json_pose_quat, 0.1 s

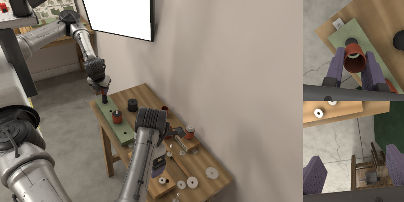R 350 -390 249, 0 0 -100, 0 -100 0, 94. L 405 133 131, 23 23 -94, 70 -71 0, 29. Base. Camera 131 -699 842, 42 61 -67, 85 -53 6
{"right": {"position": [0.350, -0.390, 0.249], "rotation": [0.000, 1.000, 0.000, 0.000], "gripper": 0.094}, "left": {"position": [0.405, 0.133, 0.131], "rotation": [0.063, -0.913, -0.373, -0.154], "gripper": 0.029}, "base": [0.000, 0.000, 0.000]}

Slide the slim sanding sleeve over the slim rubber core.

{"left": {"position": [0.405, 0.133, 0.127], "gripper": 0.028}}
